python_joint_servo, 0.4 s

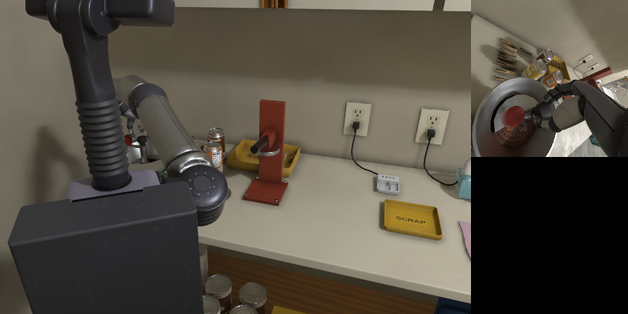R joints 123 -11 22 44 -48 -90 109, 613 -74 187, 0 0 -100, 16 -99 0, 35, tips 13 16 105, 20 63 105, 5 63 105, -8 34 55. Torso joints 746. Base. Camera -572 -48 671, 86 -25 -44, -28 -96 -2
arm.servo_j([2.144, -0.198, 0.383, 0.777, -0.845, -1.563, 1.896])
arm.gripper.move(0.035)
arm.move_thumb(0.013, 0.016, 0.105)
arm.move_index(0.020, 0.063, 0.105)
arm.move_middle(0.005, 0.063, 0.105)
arm.move_ring(-0.008, 0.034, 0.055)
torso.move(0.746)
base.move(0.000, 0.000, 0.000)

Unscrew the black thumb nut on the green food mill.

arm.servo_j([2.118, -0.210, 0.378, 0.730, -0.831, -1.601, 1.907])
arm.gripper.move(0.032)
arm.move_thumb(0.012, 0.019, 0.105)
arm.move_index(0.020, 0.060, 0.105)
arm.move_middle(0.005, 0.060, 0.105)
